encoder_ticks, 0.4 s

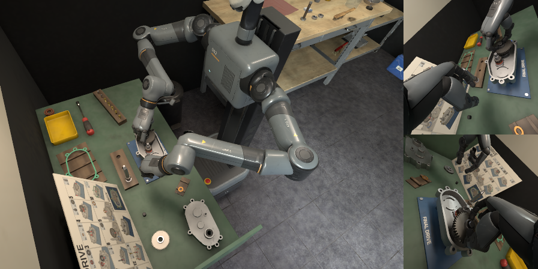R joints 55 49 -68 126 35 -66 51, 504 23 933, 9 -1 -100, 77 63 6, 11, tips 17 27 108, 25 63 109, 6 45 63, -14 43 56. L joints 46 85 -46 120 94 -51 -6, 548 220 979, 0 0 -100, -63 77 0, 12, tips 17 -26 124, 25 -67 125, 6 -43 75, -13 -40 67. Torso joints 636. Base. Camera 678 600 1807, -37 -44 -82, -85 52 10
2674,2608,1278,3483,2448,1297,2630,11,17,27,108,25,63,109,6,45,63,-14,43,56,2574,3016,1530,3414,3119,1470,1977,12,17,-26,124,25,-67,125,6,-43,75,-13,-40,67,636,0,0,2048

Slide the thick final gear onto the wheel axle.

2672,2607,1277,3482,2446,1297,2630,0,19,38,104,24,52,103,6,45,63,-13,43,56,2573,3017,1530,3415,3119,1470,1977,12,17,-26,124,26,-67,125,6,-44,75,-13,-40,66,636,0,0,2048
